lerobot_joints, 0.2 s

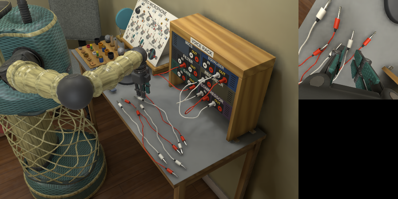R joints 114 37 66 123 -81 -66 -73, 599 -39 872, 5 11 -99, 44 89 12, 27. Torso joints 529. Camera 834 -1209 1827, -13 75 -65, 99 15 -3
{"j1.pos": 113.8, "j2.pos": 37.5, "j3.pos": 66.0, "j4.pos": 123.2, "j5.pos": -80.7, "j6.pos": -65.9, "j7.pos": -72.7, "grip.pos": 24, "t1.pos": 529.5}

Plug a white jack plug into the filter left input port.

{"j1.pos": 113.2, "j2.pos": 37.2, "j3.pos": 65.4, "j4.pos": 123.1, "j5.pos": -81.6, "j6.pos": -65.2, "j7.pos": -72.5, "grip.pos": 20, "t1.pos": 529.4}
